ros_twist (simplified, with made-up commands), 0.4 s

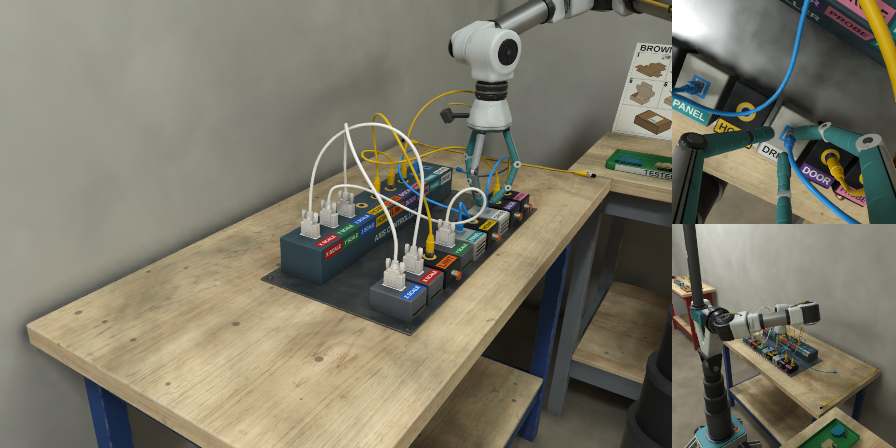R 433 -100 76, -4 0 -100, 0 -100 0, 25, tips 0 -19 200, 16 10 200, -17 10 200. Base. Camera 20 1003 532, 53 -74 -41, -82 -58 0

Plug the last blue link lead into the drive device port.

twist: {linear: {x: 0.000, y: -0.001, z: 0.023}, angular: {x: -0.01, y: -0.07, z: 0.00}}
gripper: {position: 0.025}
thumb: {thumb_x: 0.000, thumb_y: 0.000, thumb_z: 0.000}
index: {index_x: 0.000, index_y: 0.000, index_z: 0.000}
middle: {middle_x: 0.000, middle_y: 0.000, middle_z: 0.000}
cmd_vel: {linear: {x: 0.000, y: 0.000}, angular: {z: 0.000}}
